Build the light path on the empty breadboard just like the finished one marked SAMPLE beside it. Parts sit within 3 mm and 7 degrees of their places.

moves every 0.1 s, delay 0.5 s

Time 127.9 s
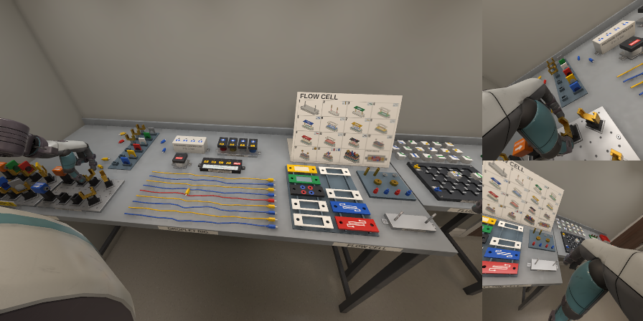C540 R616585297500600499558500581119t521486652i530630654m506630655e643583181 L354621379499600499497499400027t521476653i522413655m509445579e348479281 E536540

L502485511500492499500
L502487522500485500500m500499502
L503492533500478501500
L505497540500474501500e519498537
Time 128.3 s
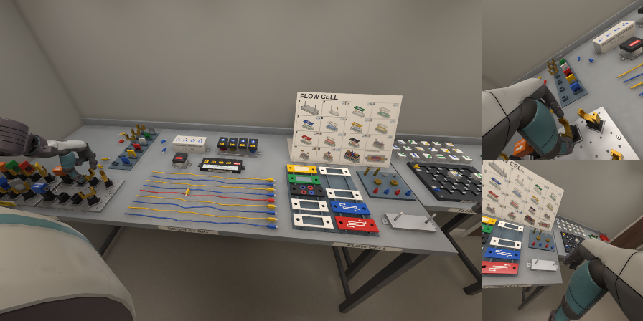C540 R616585297500600499558500581119t521486652i530630654m506630655e643583181 L354619379499600499497499400028t521476653i522409655m509446587e348479281 E536540

L505499543500472500500e520502541
L505499543501471500500e518507541
L506500542501471501500e514512538
L505500542501471501500
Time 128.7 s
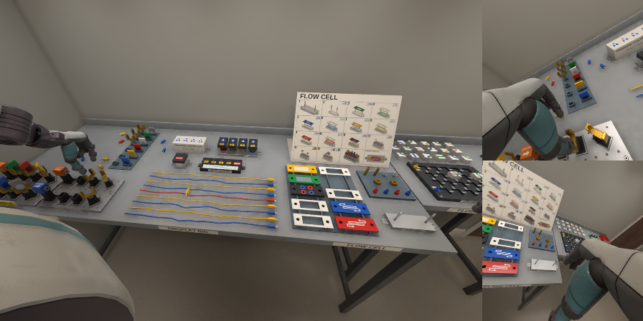C540 R616585297500600499558500581119t521486652i530630654m506630655e643583182 L355614386500600499512499401030t521477653i522407654m508446592e353474285 E536540

L505501543500471501500
L505500544500471501500m500500501
L506501544500471501500
L505501540501473501500e507536534
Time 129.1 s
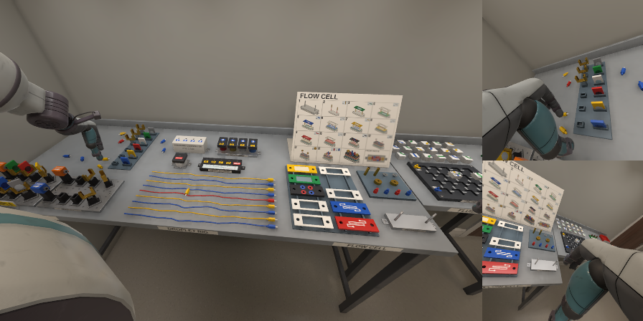C540 R616585297500600499558500581119t521486652i530630654m506630655e643583181 L357613403501600500551499414030t521477653i522407654m508446592e362473301 E536540

L504501535501477501500e506536530
L504501531501479501500e503539526
L503501527500482501500
L502502523500485501500e508530521
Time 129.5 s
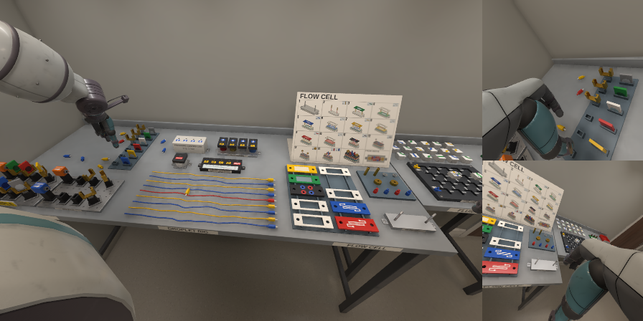C540 R616585297500600499558500581119t521486652i530630654m506630655e643583181 L360613421501600500582499443030t521477653i522407654m508446593e365483316 E536540

L502501521501487501500e509527519
L502502518501488500500e510524518
L501504514500490500500e510519514
L501505509500494500500e508513511
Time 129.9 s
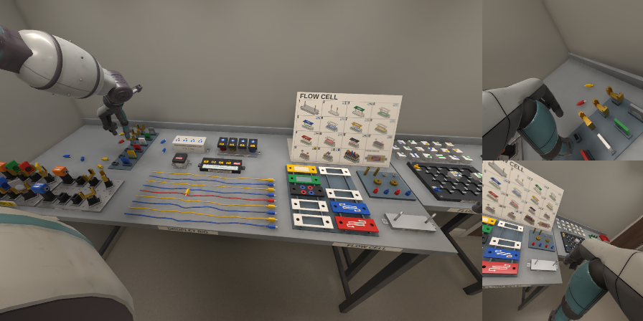C540 R616585297500600499558500581119t521486652i530630654m506630655e643583181 L362613436500600500597500474030t521477653i522407654m508446593e367499329 E536540

L500505504e503507504
L500501501501499500500
hold
hold
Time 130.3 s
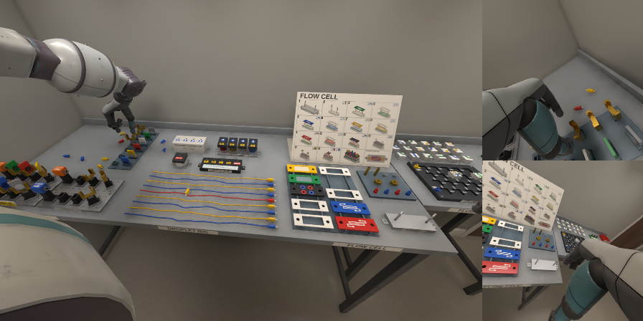C540 R616585297500600499558500581119t521486652i530630654m506630655e643583181 L363614444500600500600500493030t521477653i522407654m508446593e371511337 E536540

L500505500
L500510501
L500514501
L500514501t500498500
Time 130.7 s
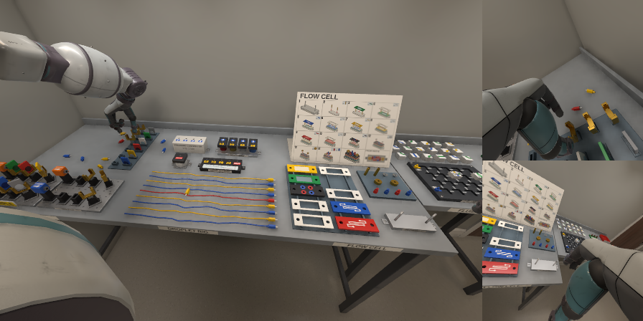C540 R616585297500600499558500581119t521486652i530630654m506630655e643583181 L363615446500600500600500497030t521477653i522407654m508446593e373515340 E536540

L500512500t500495500i500503500
L500508500t500495500
L500504500t500495500i500504501
Lt500496500i500504501
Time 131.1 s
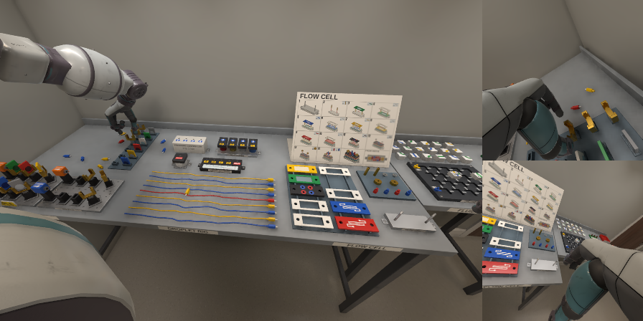C540 R616585297500600499558500581119t521486652i530630654m506630655e643583181 L363618446500600500600500497030t521477653i522407654m508446593e373516341 E536540

Lt500496500i500504500
Lt500501500i501507500
Lt500500499i500503500
Lt500496499i501505499m500500499
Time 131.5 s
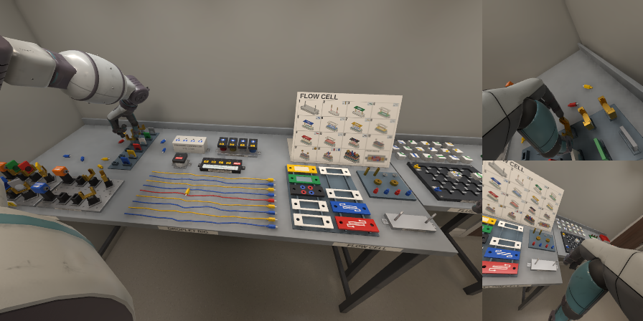C540 R616585297500600499558500581119t521486652i530630654m506630655e643583181 L363622446500600500600500497025t521473653i522410654m508446593e375517342 E536540

Lt501490498i501507498m500500496
Lt501489498i501509498
Lm500500496
Lm500500496
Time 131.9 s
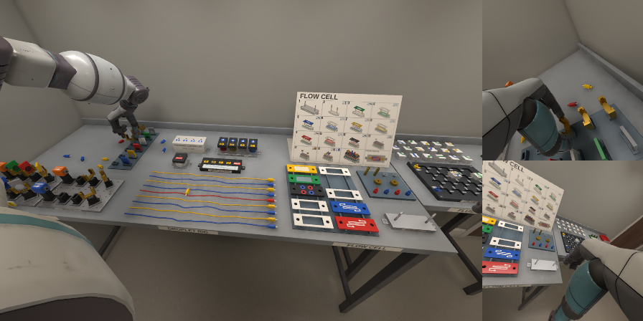C540 R616585297500600499558500581119t521486652i530630654m506630655e643583181 L363623446500600501600500497021t521472653i522414655m508446593e374517342 E536540

Lm500500496
L500498500m500500496
L500493500
L500488499m500500496
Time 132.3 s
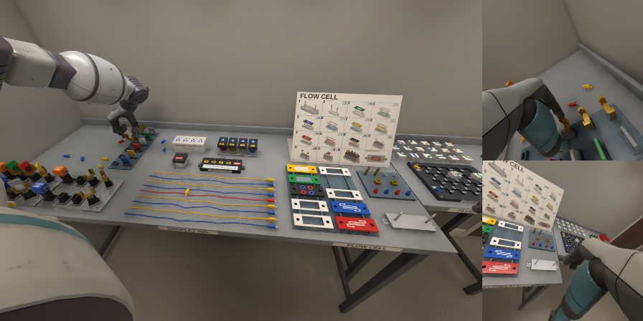C540 R616585297500600499558500581119t521486652i530630654m506630655e643583181 L363623446500600501600500497020t522470653i523415655m509446590e374518342 E536540

L499484495500503500500e485499488
L498482491500506501500m500500496
L497484488500508500500e479493480
L496489487500510500500m500499498e485486483
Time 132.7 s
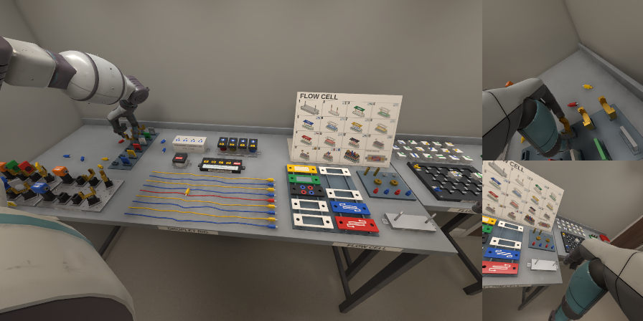C540 R616585297500600499558500581119t521486652i530630654m506630655e643583181 L363622446500600501600500497019t522470653i522414655m509446585e374517342 E536540

L496494486499510500500e488482482
L496496485499510500500e493478485
L496495485500510500500e497472486
L495495483500511500500e501468487
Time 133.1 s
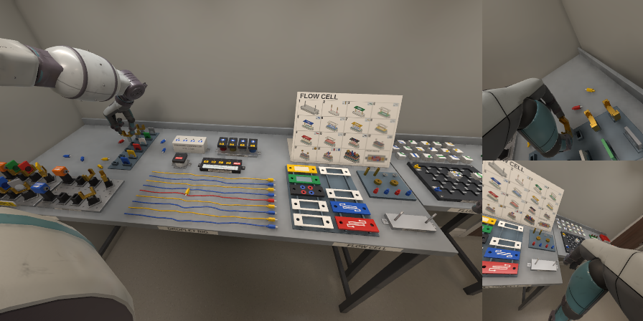C540 R616585297500600499558500581119t521486652i530630654m506630655e643583181 L362615444499600501600501491019t522470653i522414655m509446581e369517337 E536540

L493494477500516500500e503457481
L489494467499523500500e499453471
L487495460499527500500e495455464
L486497457500528499500e493461462
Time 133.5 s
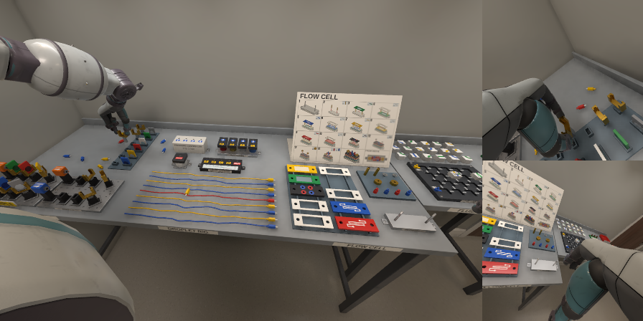C540 R616585297500600499558500581119t521486652i530630654m506630655e643583181 L360613438499600501597501477020t522470653i522414655m509445579e364509330 E536540

L486498457500528499500
L486499457500528500500
L486501458499528500500
L487500458499529499500
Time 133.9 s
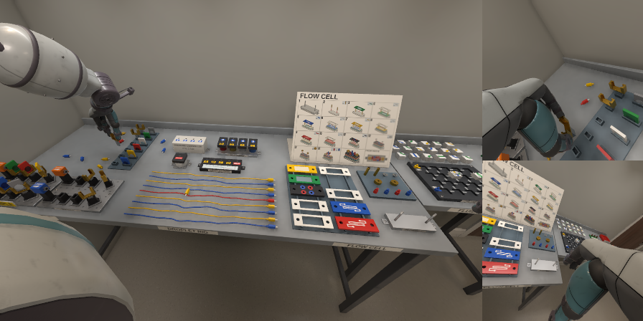C540 R616585297500600499558501581119t521486652i530630654m506630655e643583181 L356611426499600500587501451020t522470653i522414655m509445579e364492322 E536540

L487500458499529499500
L486500458500528499500
L487501460500527499500
L488502464499525500500
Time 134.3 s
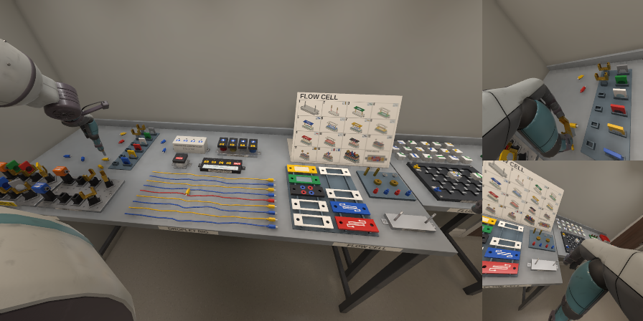C540 R616585297500600500558500581119t521486652i530630654m506630655e643583181 L351611408499600501560502420020t522470653i522414655m509445579e361478306 E536540

L491503474499519500500
L494505485499512500500
L497504494
L499502500500502500500
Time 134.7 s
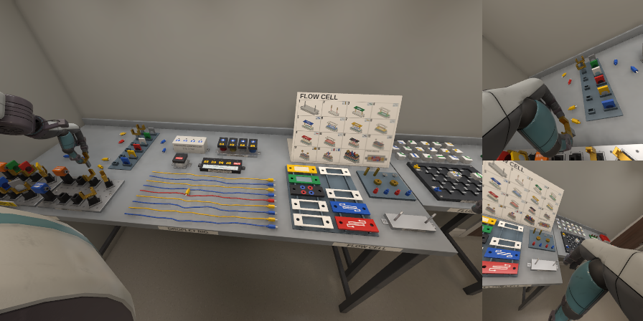C540 R616585297500600500558500581119t521486652i530630654m506630655e643583181 L345611390499600501522501402020t522470653i522414655m509445579e356473290 E536540

hold
hold
hold
hold
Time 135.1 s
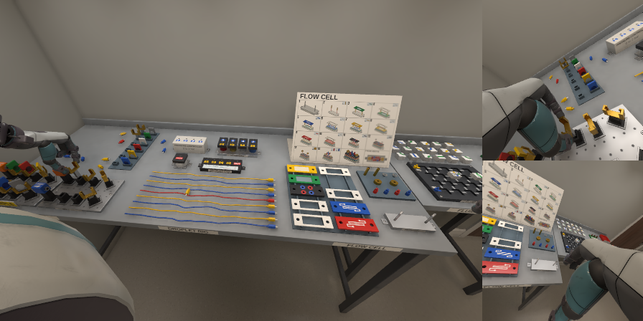C540 R616585297500600500558500581119t521486652i530630654m506630655e643583181 L342612380499600500498500400020t522470653i522414655m509445579e353473282 E536540

L499501500500499499500
L498502499501499499500
L498503499501500499500
L500504500
L500505501
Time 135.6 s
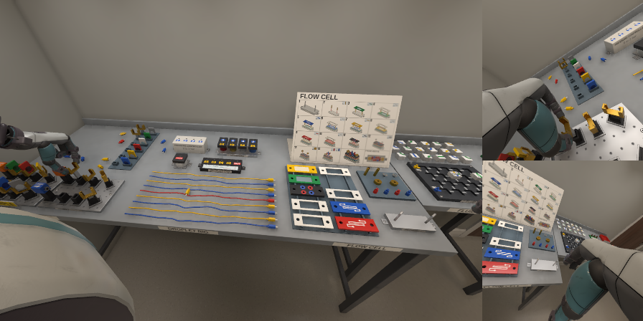C540 R616585297500600499558500581119t521486652i530630654m506630655e643583181 L342613380499600500496500400020t522470653i522414655m509445579e352473282 E536540

L501505500
hold
hold
hold
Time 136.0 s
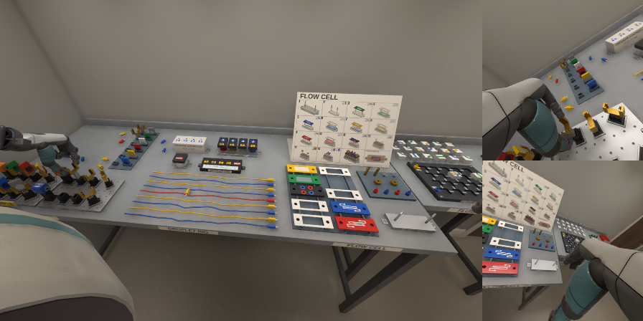C540 R616585297500600499558500581119t521486652i530630654m506630655e643583181 L341614380500600501497501400020t522470653i522414655m509445579e351474281 E536540

L500500500
hold
L500504500
L500507500
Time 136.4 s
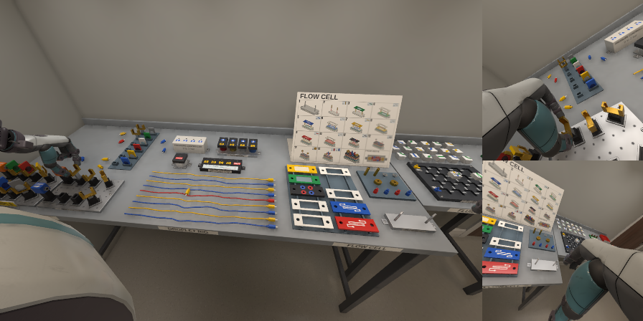C540 R616585297500600499558500581119t521486652i530630654m506630655e643583181 L342615380501600501497501400020t522470653i522414655m509445579e350476281 E536540

L500510500
L500510500
L500509500
L500506500
hold
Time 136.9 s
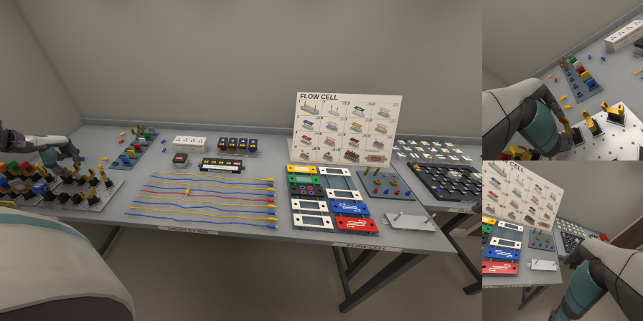C540 R616585297500600499558500581119t521486652i530630654m506630655e643583181 L341616380500600501497501400020t522470653i522414655m509445579e349477281 E536540

hold
hold
hold
Lt501496499i501505499
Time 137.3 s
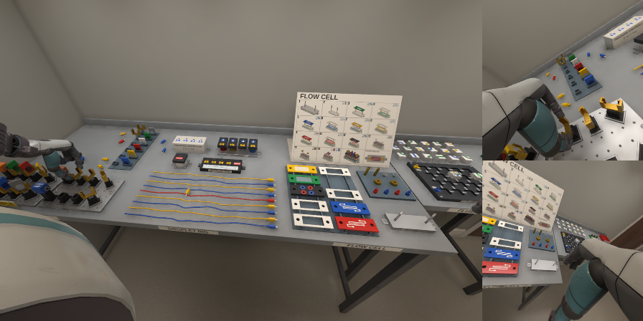C540 R616585297500600499558500581119t521486652i530630654m506630655e643583181 L341620380501600501497501400020t522470653i522414655m509445579e347481281 E536540

L500502500t500499500i500500501
Lt500501500i500499500
hold
Lt500501500i500499499
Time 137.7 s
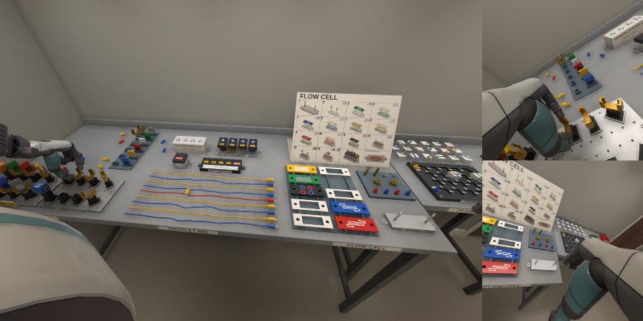C540 R616585297500600499558500581119t521486652i530630654m506630655e643583181 L341620380500600501497501400020t522470653i522414655m509445579e346481280 E536540

Lt500501500
Lt500503500i499497500
Li500498500
L500497500t500503500i500497500
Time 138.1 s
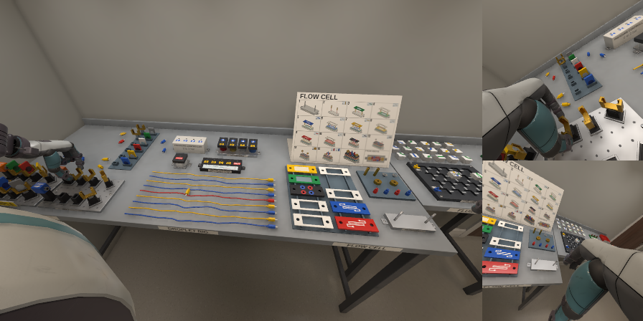C540 R616585297500600499558500581119t521486652i530630654m506630655e643583181 L341621380500600501497501400021t522471653i522413655m509445579e346481281 E536540

L500491500i500498500m500501506
L501484504500498500500t500502500i499497500m500500507
L503480511500494500500m500500507
L507483523500486500500m500500507
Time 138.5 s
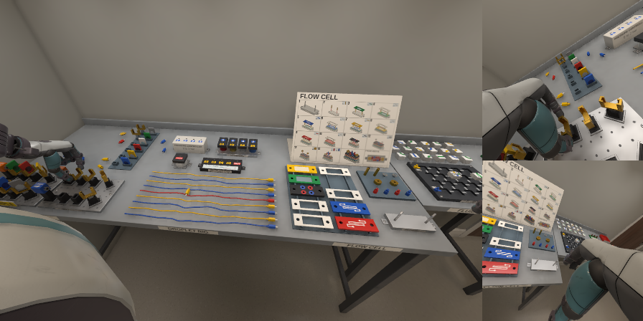C540 R616585297500600499558500581119t521486652i530630654m506630655e643583181 L341621380500600501497501400025t521473653i522411655m509445579e346481280 E536540

L511489537500478500500m500500506
L513494547500473501500m500500505e516500535
L513497551500472501500e517504541
L514498552500471501500e515511542
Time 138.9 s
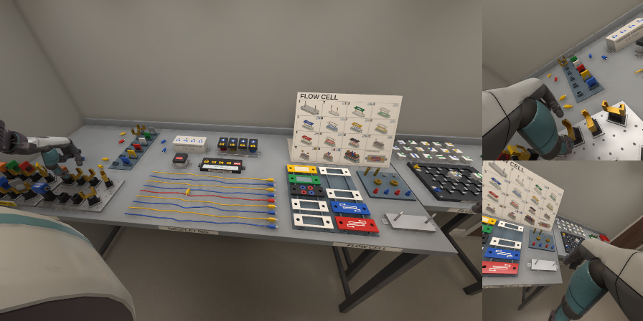C540 R616585297500600499558500581119t521486652i530630654m506630655e643583181 L342616381500600501499501400028t521475653i522408655m509445585e349478281 E536540

L513498552500470501500m500500501e510518539
L514499551500470501500e507526539
L514500551501471500500e505533538
L513501550501472500500e504539538
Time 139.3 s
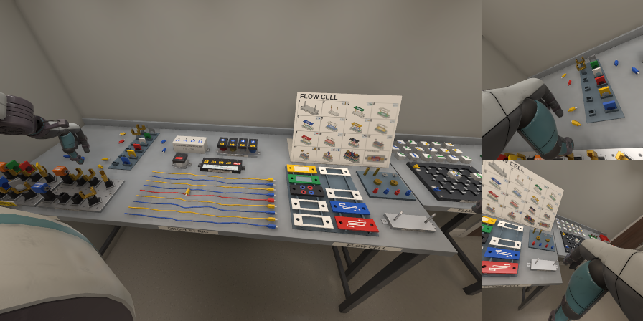C540 R616585297500600499558500581119t521486652i530630654m506630655e643583181 L346611397500600501531501405029t521476653i522407655m509446592e355474291 E536540

L513502547500473501500e505543538
L512501542500475501500
L508502531500481501500e501542525
L505501522501487501500e500534517
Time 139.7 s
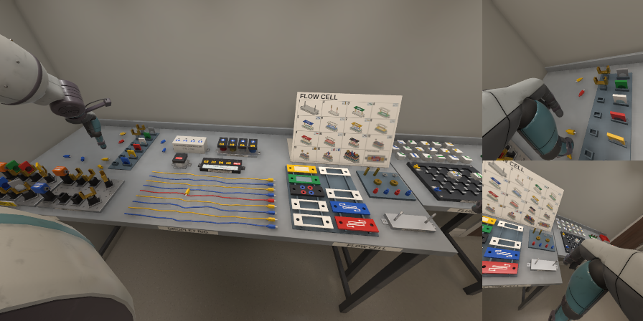C540 R616585297500600499558500581119t521486652i530630654m506630655e643583181 L352611418500600500568501426029t521476653i522407655m509446593e361481309 E536540

L504500518501490500500e504525515
L504500517501490500500
L504501518501489500500
L504501519500489501500
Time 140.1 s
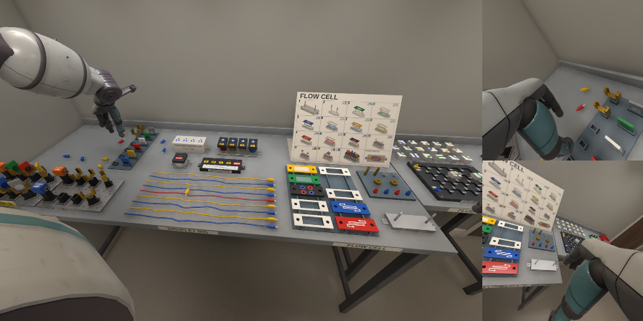C540 R616585297500600499558500581119t521486652i530630654m506630655e643583181 L357611437500600500590500457029t521476653i522407655m509446593e363498324 E536540

L504502518500490501500
L504502517500491500500
L504502517500490500500e533500524
L504502517501490500500e536499525
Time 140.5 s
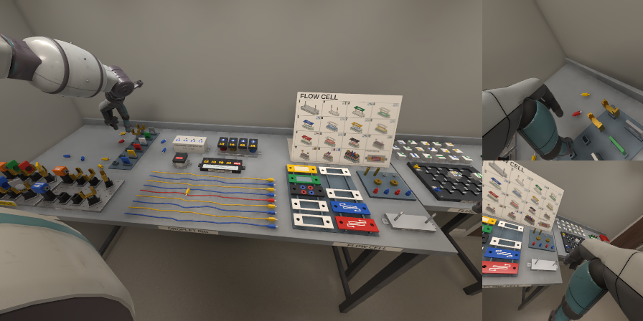C540 R616585297500600499558500581119t521486652i530630654m506630655e643583181 L359611445500600501596501472029t521476653i522407655m509446593e365510332 E536540

L505504515501492500500e530502520
L504508510500495500500
L501507506500497500500
hold
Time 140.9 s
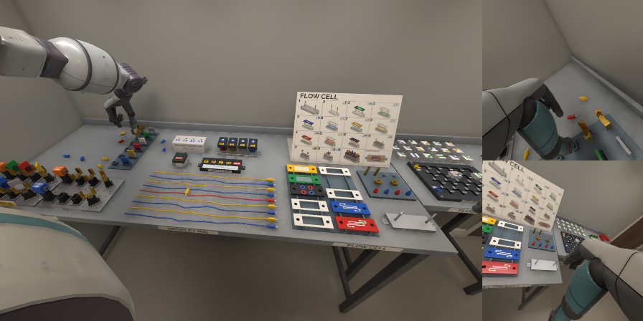C540 R616585297500600499558500581119t521486652i530630654m506630655e643583181 L361612452499600500599501487029t521476653i522407655m509446593e374513341 E536540

hold
hold
L502500500
L503501501
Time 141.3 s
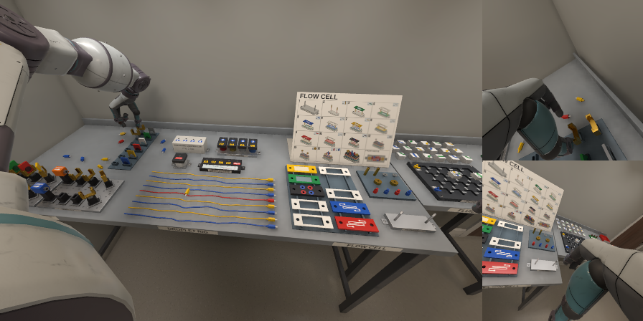C540 R616585297500600499558500581119t521486652i530630654m506630655e643583181 L363615458500600500600500497029t521476653i522407655m509446593e386515349 E536540

L503503501
L502505501500501500500
L502509500
L502512500
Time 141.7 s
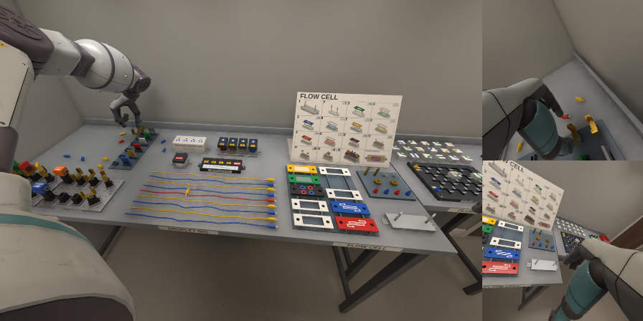C540 R616585297500600499558500581119t521486652i530630654m506630655e643583181 L363615458500600500600500498029t521476653i522407655m509446593e388516351 E536540

L501512501
L501510501t500499501i500502500
L500508500t500496500i501505500
L499505500t500496500
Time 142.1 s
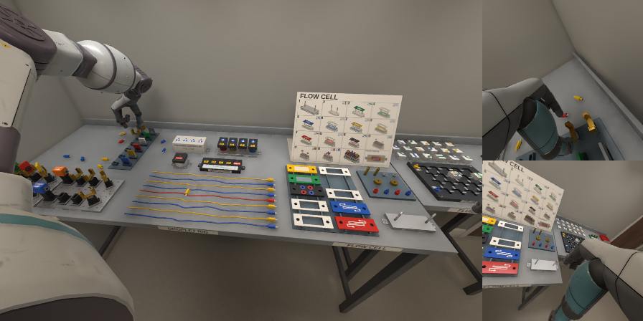C540 R616585297500600499558500581119t521486652i530630654m506630655e643583181 L364617459500600500600500497029t521476653i522407655m509446593e388516351 E536540

L499502500t500495500i501505500
Li500505500
Lt500497500i500505500
Lt500501500i500501500
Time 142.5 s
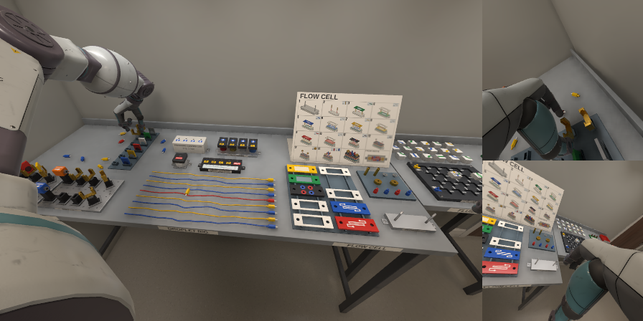C540 R616585297500600499558500581119t521486652i530630654m506630655e643583181 L364622459500600500600500497029t521476653i522408655m509446593e390518352 E536540

Lt500496499i500503499m500500499
L500494500t501492498i501507498m500501496
L500487499t501490498i501508498
L500475496500502500500m500500496
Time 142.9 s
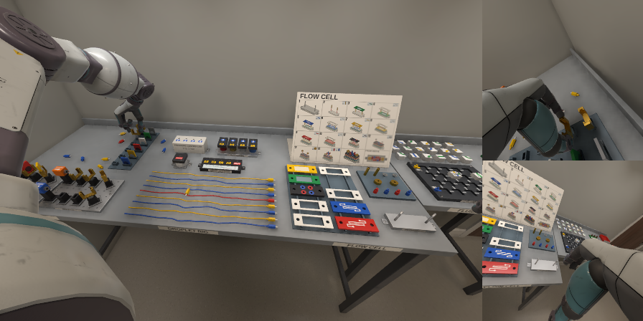C540 R616585297500600499558500581119t521486652i530630654m506630655e643583181 L364623459500600500600500497022t521472653i523413655m509446593e390519352 E536540

L498468491500504500500i501509499m500500496
L497471486500506500500m500500496
L496480482499507500500m500500496e468490475
L496486482499508500500e471490476
L496487483500509500500m500500496e477484477
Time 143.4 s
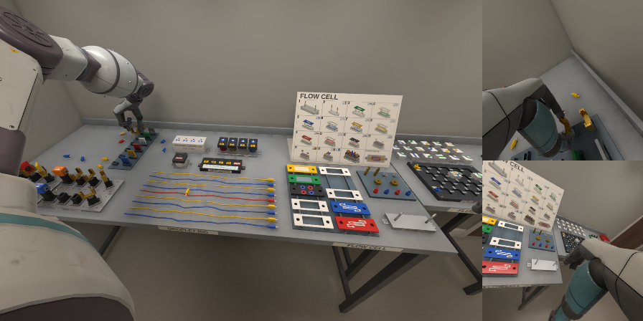C540 R616585297500600499558500581119t521486652i530630654m506630655e643583181 L364620458500600500600501497019t522470653i523414654m509446590e389518351 E536540

L497487482500509500500e485476479
L496490478499510500500t500491499m500500496e488473478
L495490476499511500500e491469477
L494492475500511500500m500499498e496466478
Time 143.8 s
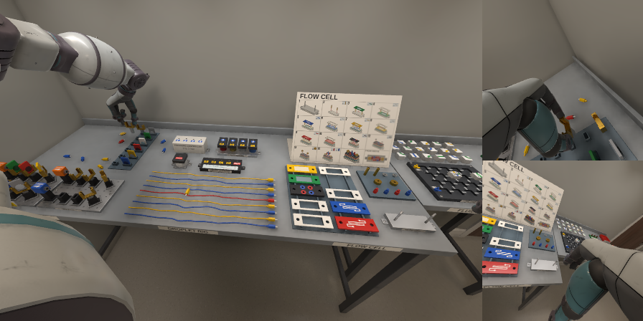C540 R616585297500600500558500581119t521486652i530630654m506630655e643583181 L363608453499600501599501489019t522470653i522415655m509446585e378511343 E536540

L493493471500513500500e502459477
L491492461499518500500e505449470
L488491451499522500500e499449460
L486492445500523499500e492457454
